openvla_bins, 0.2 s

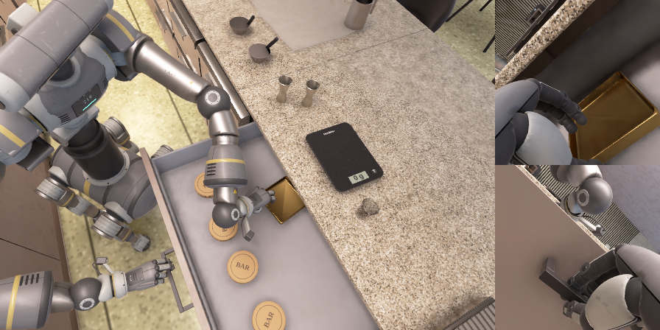R -229 291 813, 49 24 84, 80 -52 -32, 0, tips 13 38 102, 22 49 106, 5 49 106, -9 36 47, -18 35 42. L 57 129 928, 19 30 93, -75 66 -6, 36, tips 13 -15 105, 20 -64 105, 5 -64 105, -8 -33 55, -18 -33 50. Camera 1705, 4 -48 -87

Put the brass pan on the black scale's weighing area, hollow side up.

128 128 128 128 128 128 0 128 128 128 128 128 128 128 128 128 128 128 128 128 128 128 128 129 129 128 128 128 115 128 128 128 128 128 128 128 128 128 128 128 128 128 128 128
